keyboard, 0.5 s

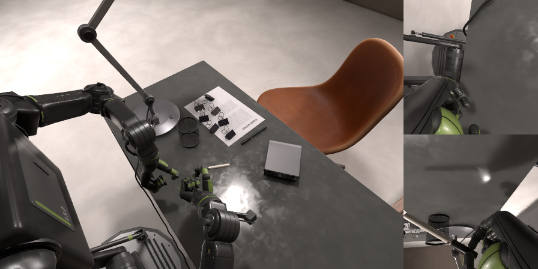R -54 622 369, -11 -7 99, -50 87 1, 1, tips 19 34 107, 19 55 108, 7 45 62, -10 43 56, -22 42 51. L -143 691 360, 65 74 -20, 76 -65 4, 16, tips 18 -25 106, 17 -69 108, 7 -43 74, -10 -40 66, -22 -39 59. Camera 774, -5 78 62, 100 7 0

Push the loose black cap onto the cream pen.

R> a26 r50 w80 k16 e7 j14 x1 L> a65 f7 w46 k12 q5 j1
